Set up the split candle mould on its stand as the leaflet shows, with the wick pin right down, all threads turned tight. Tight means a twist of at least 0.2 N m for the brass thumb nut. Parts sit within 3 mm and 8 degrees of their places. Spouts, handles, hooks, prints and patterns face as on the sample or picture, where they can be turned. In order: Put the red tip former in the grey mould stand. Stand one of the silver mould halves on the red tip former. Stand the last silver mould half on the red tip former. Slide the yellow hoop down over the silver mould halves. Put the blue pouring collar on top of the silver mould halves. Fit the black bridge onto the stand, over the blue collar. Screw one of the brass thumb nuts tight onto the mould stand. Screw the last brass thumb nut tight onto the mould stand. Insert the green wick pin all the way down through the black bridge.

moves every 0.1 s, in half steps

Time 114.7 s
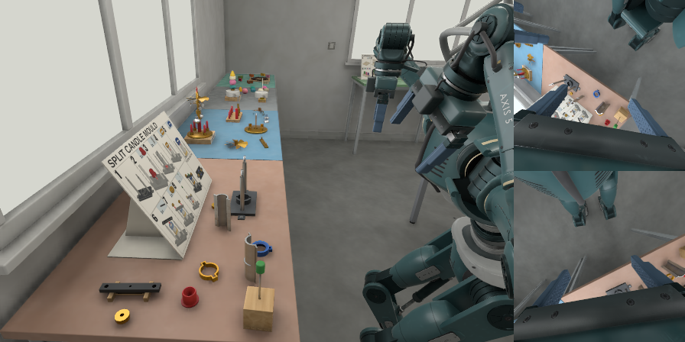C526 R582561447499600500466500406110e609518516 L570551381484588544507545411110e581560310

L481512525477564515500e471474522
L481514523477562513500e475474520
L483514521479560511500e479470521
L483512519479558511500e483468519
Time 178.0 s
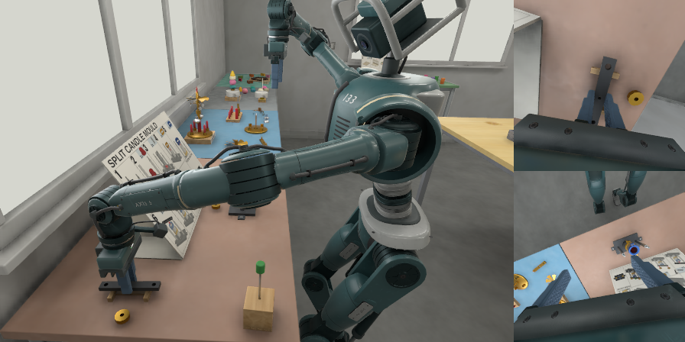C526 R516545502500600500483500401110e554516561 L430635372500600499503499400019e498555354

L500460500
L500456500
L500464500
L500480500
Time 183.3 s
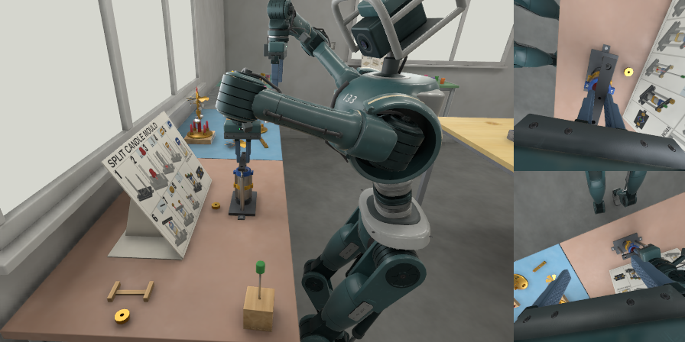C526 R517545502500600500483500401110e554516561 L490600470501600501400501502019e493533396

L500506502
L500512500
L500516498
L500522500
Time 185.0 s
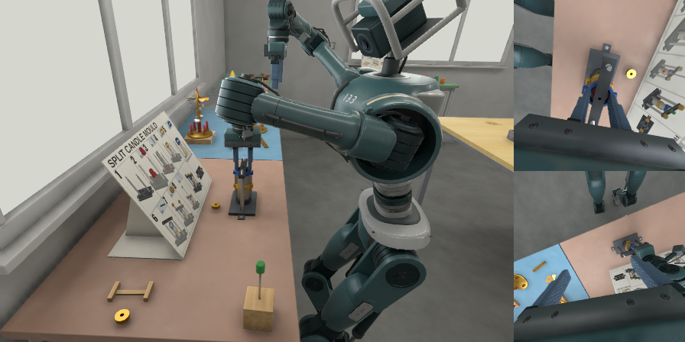C526 R516545502500600500483500401110e554516561 L490607470500600500400500502032e492535397

R489518491 L498476498
R479536479500504500500 L496454492
R464554468500508500500 L491444481
R447568455500512500500 L477456453500496500500
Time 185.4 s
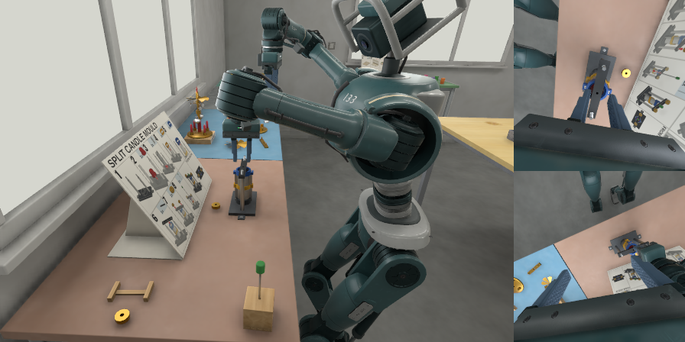C526 R511553497500600500479500402110e549517559 L488598467500600501400500502032e493532394

R437578446500518500500e444508461 L461480426500494498500
R428582438500526500500 L450508401500490498500e505502412
R424580434500530502460 L445526389500488500500e508510405
R422578431498532502460 L443536385500486500500e512520405
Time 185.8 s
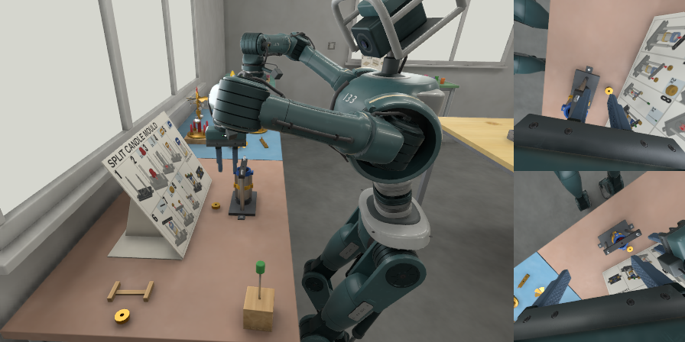C526 R495570485500600501462501408106e536519550 L478600447501600501400501495032e494532377

R422576431498532502460 L443540385498486500516e517526411
R420576431500534502460 L443540385498484500500e521526417
R420578433500536502460 L443538385498482500500e525522422
R426584436500534502464 L443536385500482500500e526520432
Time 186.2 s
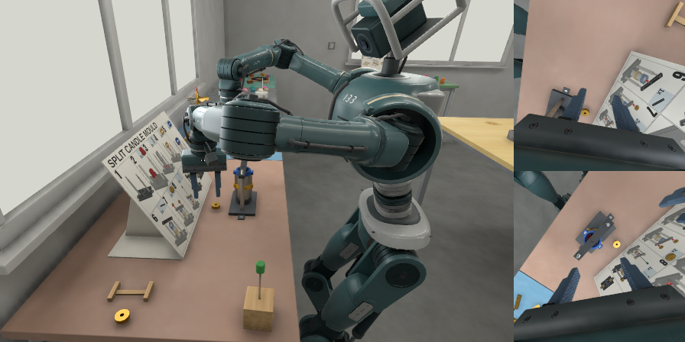C526 R479586471500600500440501420070e523524534 L465608423501600500402501483048e498537359

R433594444498532502500 L441534385500482500500
R445604451498532500500 L443532385500482500500
R456612463500530500500 L443532383498484502500
R468618474500524502500 L441530383498484502500
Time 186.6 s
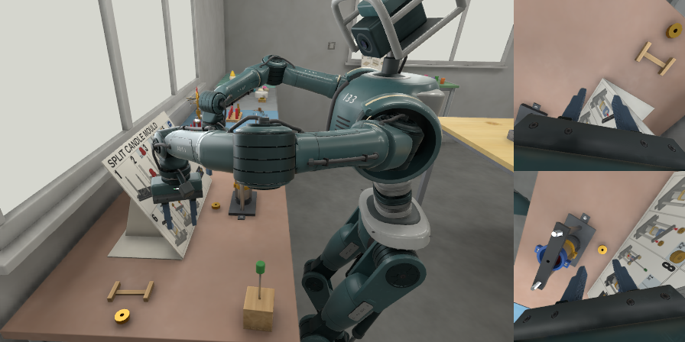C526 R468608462501600501425501434047e514536520 L453615399500600500404501471048e503542347

R479618481500518502500 L441528383498486500500e518514473
R487604491498510502500 L441524383498486500500
R494584496 L441522385500488500500
R498558498 L443528385500492500500
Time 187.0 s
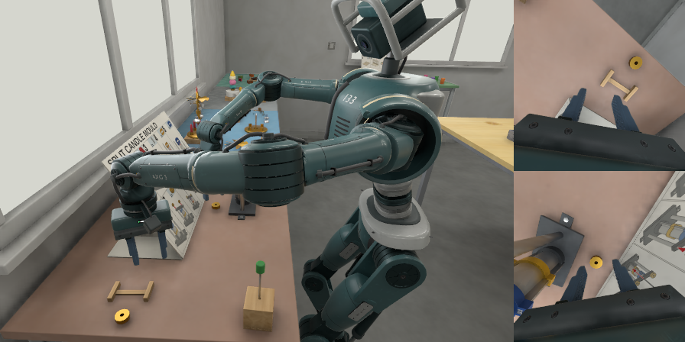C526 R466628460500600500421500439047e511549515 L441620374501600500408501462048e506547343

R500538498 L445532389
R500516500 L454540409e487526517
L466544434
L480540465
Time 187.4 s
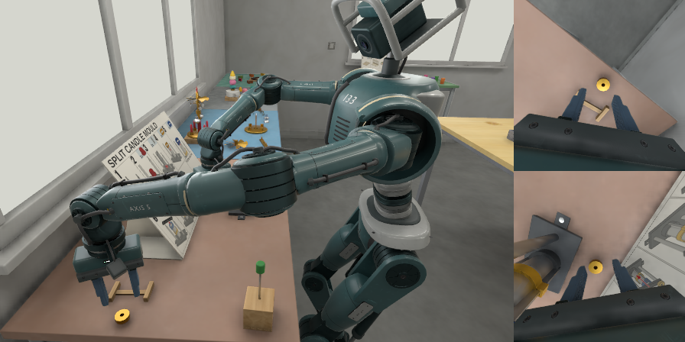C526 R466632460500600500421500439047e511552514 L432628357501600500408501461048e503553345

L491532487
R500500500 L496518498
hold
hold
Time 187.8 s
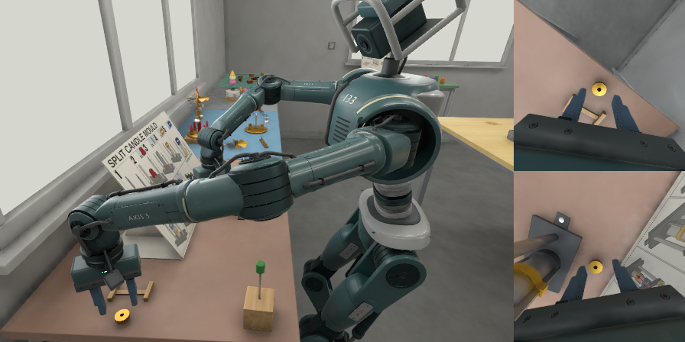C526 R466632460500600500421500439047e511552514 L431632356501600500408501462048e502555347

hold
hold
R500504506
R503510514
R503524518
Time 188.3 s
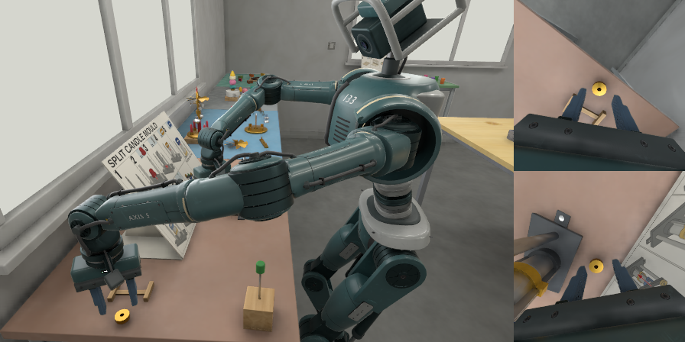C526 R466632461500600500421500439047e511552515 L431632356501600500408501462048e502555347

R503534514500500498500
R500534508
R500524502
hold
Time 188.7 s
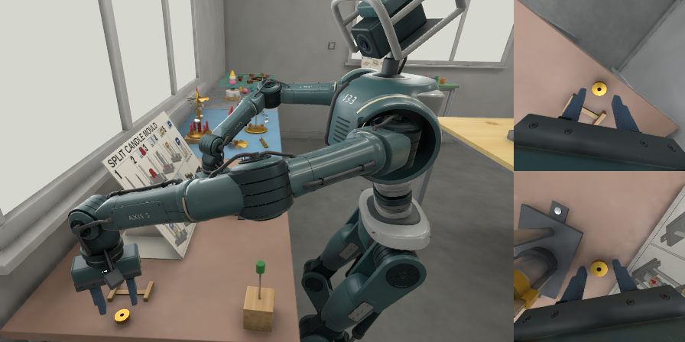C526 R466639463501600500421500439047e511556516 L431632356501600500408501462048e502555347

hold
hold
R500500500500500500472
hold
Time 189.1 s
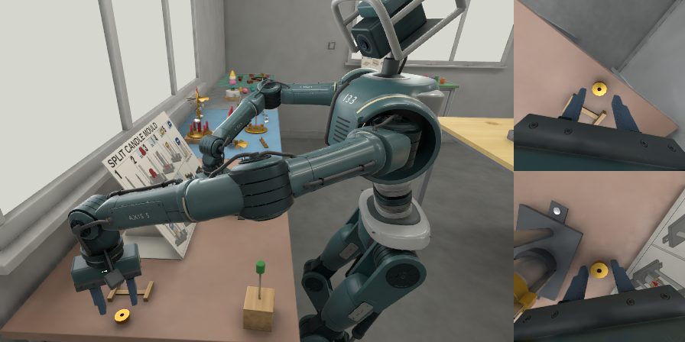C526 R466639463501600500421500439038e511556516 L431631356501600500408501462048e502555347

hold
hold
hold
hold
R500496500
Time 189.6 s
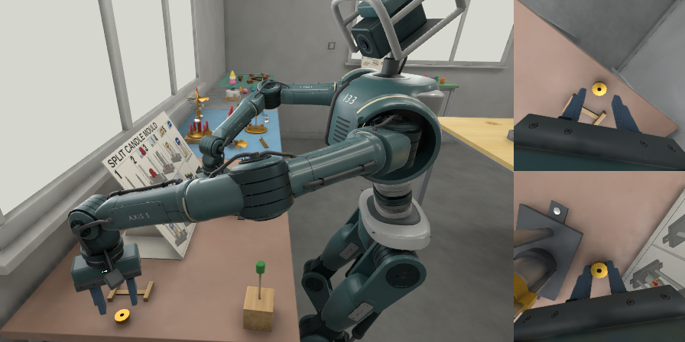C526 R466639463501600500421500439027e511556516 L431631356501600500408501462048e502555347

R498486498e500484498
R498472494
R495460486
R495458486
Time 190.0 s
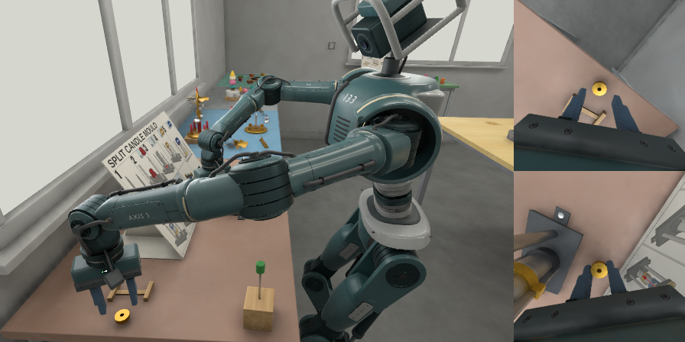C526 R466633461500600500421500439027e511552515 L431631356501600500408501462048e502555347

R495464488
R498480494
R500492498
hold
hold
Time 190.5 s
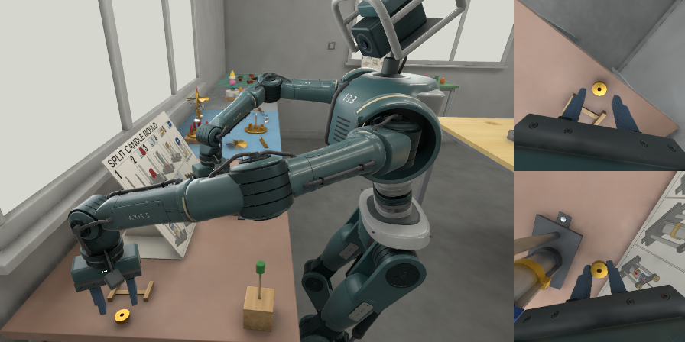C526 R465629460501600500421500439027e511550514 L431632356501600500408501462048e502555347

hold
R500490500
R500478500500496500500
R502462500500476500500
R504450500500456500500
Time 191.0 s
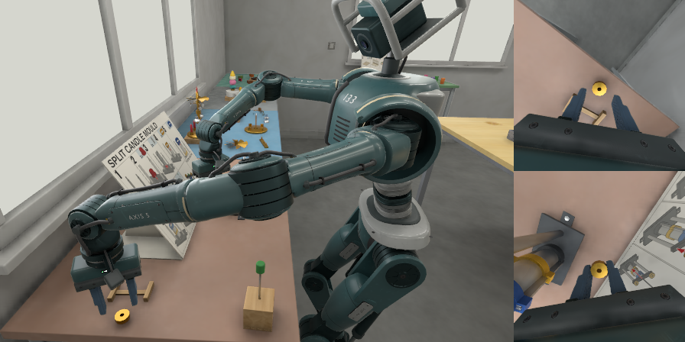C526 R465625460501600500425500434027e511548515 L431631356501600500408501462048e502555347

R506444500500442500500
R510448499500434500500
R516452497500430500500
R518458497500428498500
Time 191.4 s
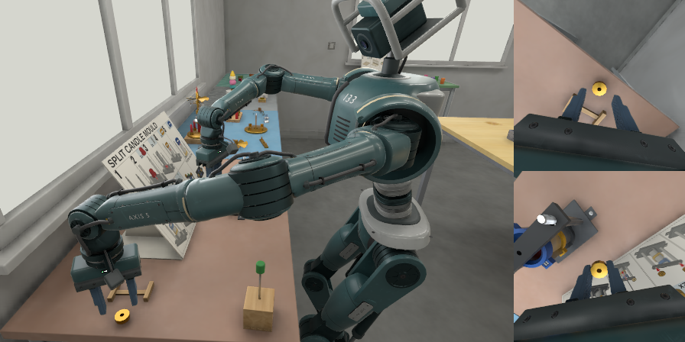C526 R468614460500600500462500408027e512543518 L431632356501600500408501462048e502555347

R520460497502428498500
R524464497500428500500
R526466496500430500500
R528468496500430500500e507476510
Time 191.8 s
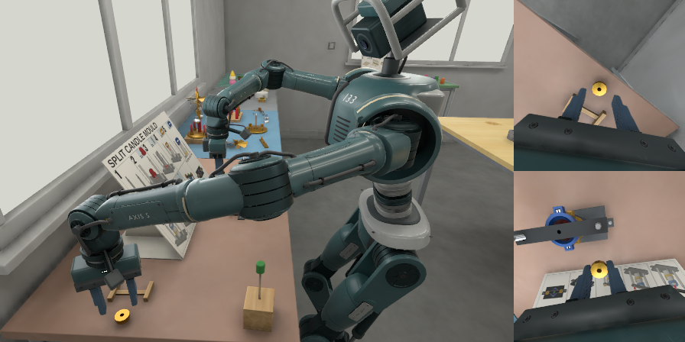C526 R472606459500600501512501401027e513540520 L431632356501600500408501462048e502555347

R530468494500428498500e506478508
R534468494500428498500
R538466496500430500500
R540464496502432500500
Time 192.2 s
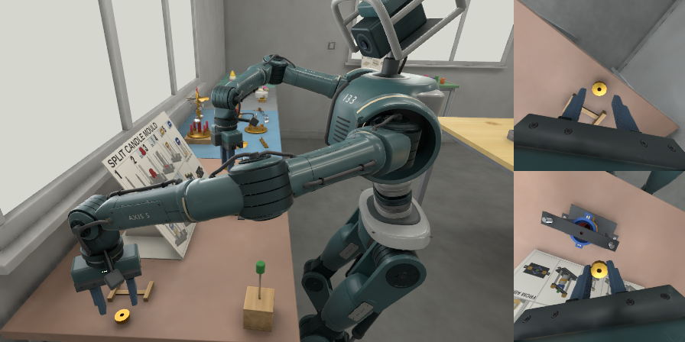C526 R479600458500600501559501420027e515536523 L431632356501600500408501462048e502555347

R542462493502440500500
R542466493500452500500
R538482496500472500500
R528498496
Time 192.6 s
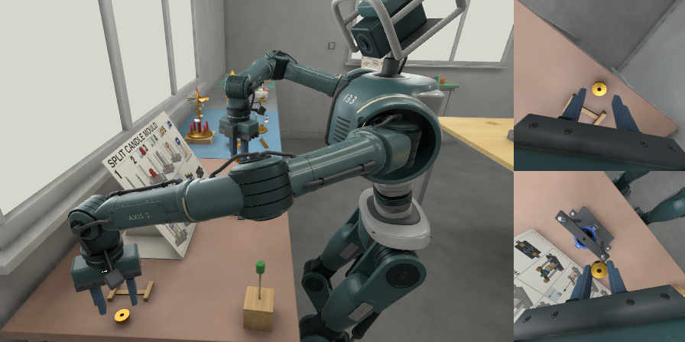C526 R488593457499600502583502444027e516533525 L431631356501600500408501462048e502555347

R516512497
R506518498500500498500
R500514500
hold
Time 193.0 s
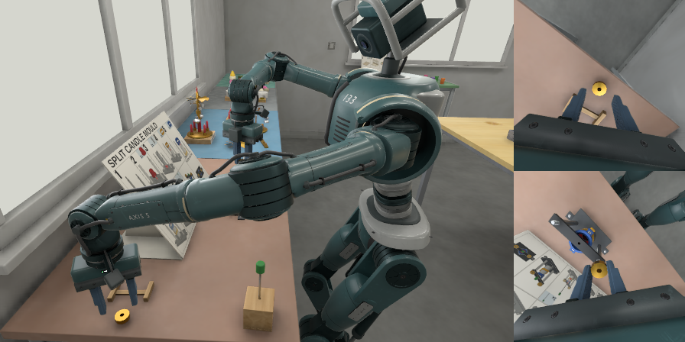C526 R490596456500600502584501445027e516534525 L431632356501600500408501462048e502555347

hold
R500500500
R500502500500500500504
R498506500500498500500
R496510500498496500500
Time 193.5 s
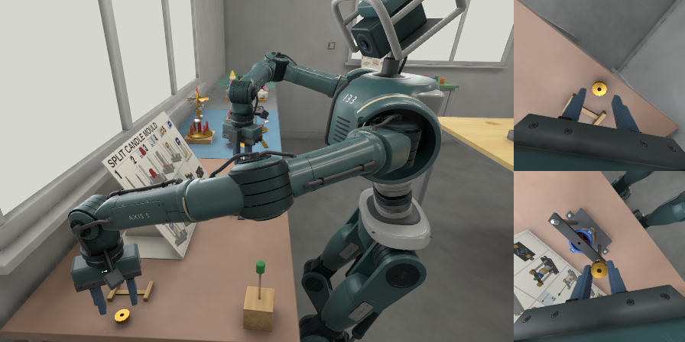C526 R489597456500600502584501446027e516534525 L431631356501600500408501462048e502555347

R496512500498494502500
R498510500
R500510500500498500500
R500510500500498500500
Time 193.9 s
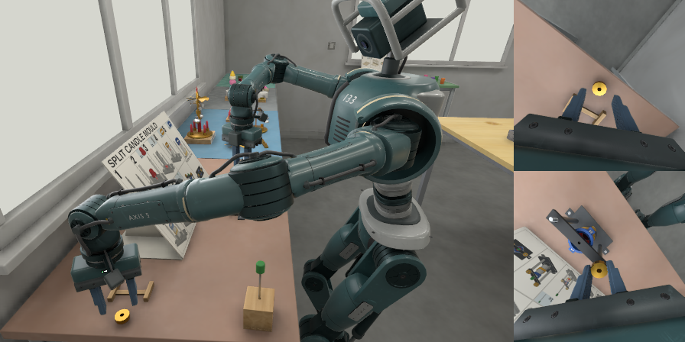C526 R489599456499600501585501448027e515536525 L431631356501600500408501462048e502555347

R500512500
R500514500
R500514500
R500514500
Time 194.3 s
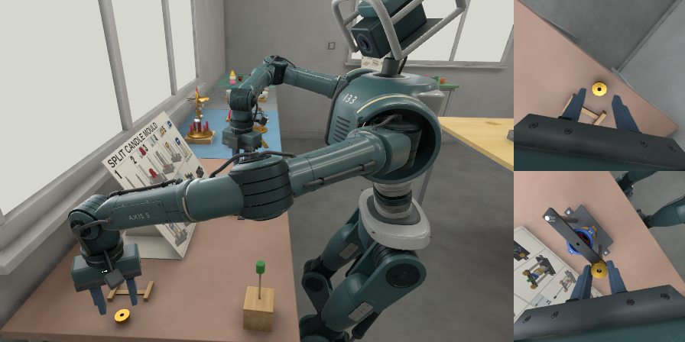C526 R489602456499600501586502449027e515537525 L431631356501600500408501462048e502555347

hold
hold
R500504500500546500500e502488498
R500504500500592500500
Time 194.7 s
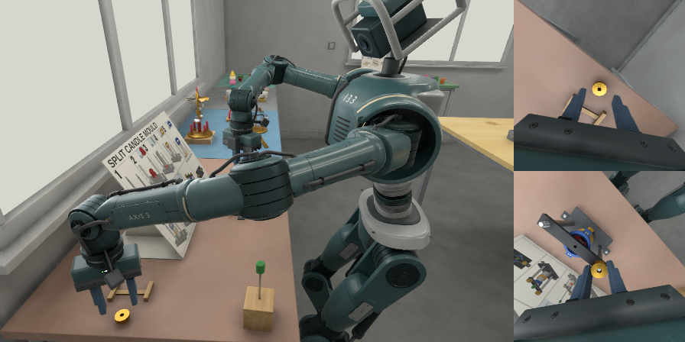C526 R489602456499600501573501432027e515537525 L432631356501600500408501462048e502555347

R500504500500616500500
R500504500500618500500
R500504500500618500500
R500504498500618500500e504480494
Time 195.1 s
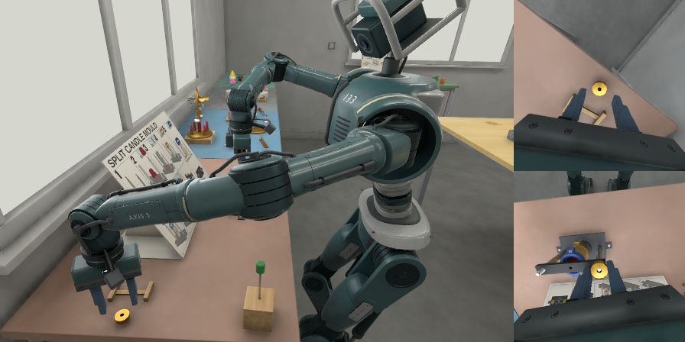C526 R489602456500600501500501400027e515534524 L432631356501600500408501462048e502555347

R500504498500618500500
R500504498500618500500
R500504498500620500500
R500504498500618500500e504480492
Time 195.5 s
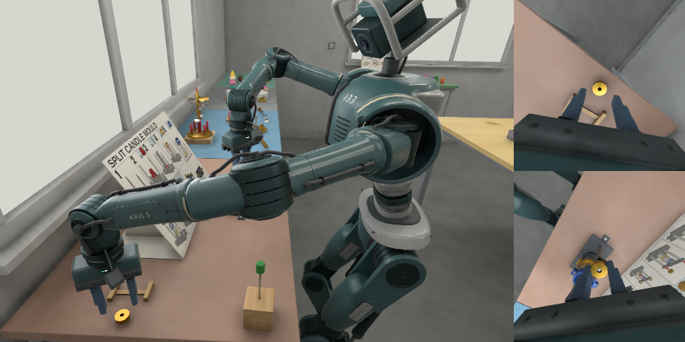C526 R489602456501600500425501433027e516530523 L432631356501600500408501462048e502555347

R500504498500618500500
R500504498500618500500
R500504498500620500500e505476488
R498504498500618500500
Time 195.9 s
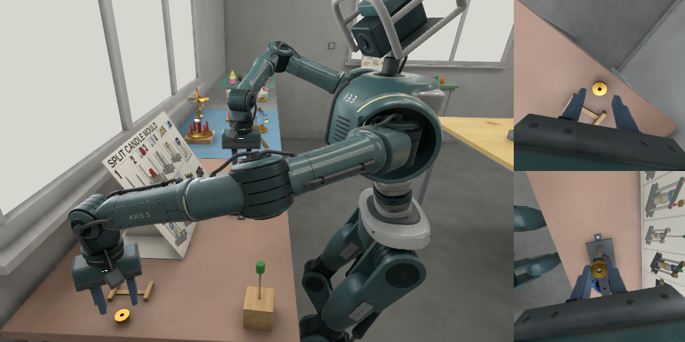C526 R489602456500600499401500510027e517526522 L432631356501600500408501462048e502555347

R498504498500618500500
R498504498502618500500e507474484
R498504498500618498500
R498504500500618500500
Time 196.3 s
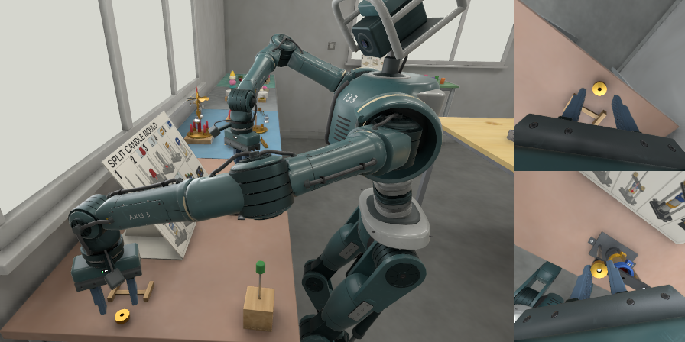C526 R489602456500600499440501580027e519520520 L432631356501600500408501462048e502555347

R498504500500620500500e513468477
R498504500500620500500
R498506500502618500500
R498506502502618500500
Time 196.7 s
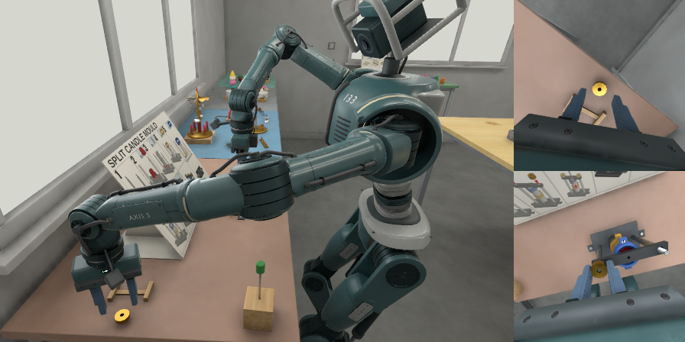C526 R489602456499600499520501598027e522514515 L432631356501600500408501462048e502555347

R498506502502618500500
R498506502502618500500
R498506504502620500500e517466457
R498506504502620500500
